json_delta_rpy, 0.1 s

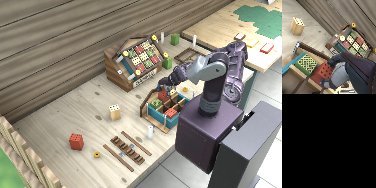R 429 -237 110, -1 -3 -100, 100 -2 -1, 34, tips 14 14 105, 21 60 106, 5 60 106, -8 35 47, -18 35 43. Base. Camera -238 599 1076, 52 -52 -67, -71 -70 0

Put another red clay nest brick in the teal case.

{"arm": {"position": {"x": -0.1, "y": -0.3, "z": -7.8}, "grip": 0.24}}
